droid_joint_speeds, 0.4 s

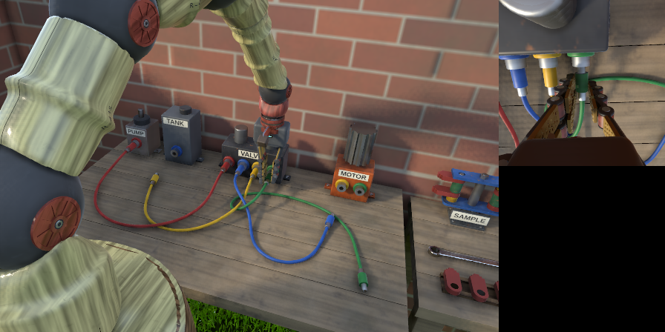R joints 9 46 26 67 1 38 -10, 727 -102 65, 4 0 -100, 1 -100 0, 18. Torso joints 352. Base. Camera -181 -309 693, 81 24 -54, 31 -95 4

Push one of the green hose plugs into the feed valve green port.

[-0.01, 0.14, -0.06, -0.17, 0.02, -0.01, 0.00, 0.93, 0.000, -0.001, 0.000, -0.001]
